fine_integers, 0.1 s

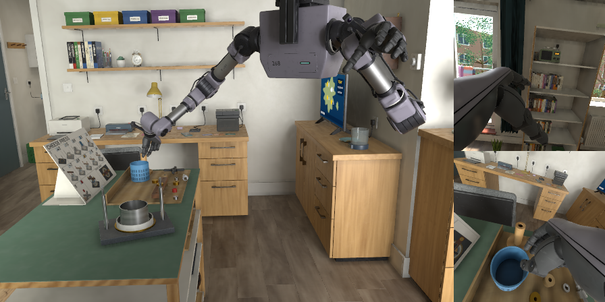R 185 -757 140, 19 -29 -94, -90 -43 -6, 20, tips 15 30 124, 22 64 125, 5 65 125, -11 40 66, -27 38 59. L 566 429 598, 79 -15 -59, -46 -78 -42, 96, tips 15 12 123, 26 -105 124, 5 -106 125, -16 -106 122, -40 -102 103. Base. Camera 1411 705 607, -77 -59 -24, -61 80 -2
18527,-75695,13969,24919,-15978,4893,1984,1515,2974,12418,2201,6436,12531,500,6480,12534,-1132,4017,6581,-2702,3750,5933,56573,42937,59786,-24869,9594,-13333,9600,1502,1197,12309,2592,-10543,12444,500,-10619,12530,-1612,-10636,12167,-3972,-10203,10318,0,0,0

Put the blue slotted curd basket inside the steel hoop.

16522,-78190,12652,24720,-16445,4402,1943,1536,2901,12413,2194,6412,12546,500,6485,12532,-1147,4015,6590,-2734,3754,5896,56593,42961,59810,-24860,9572,-13324,9600,1500,1195,12310,2592,-10540,12445,500,-10616,12531,-1612,-10635,12167,-3972,-10201,10319,2,-5,0
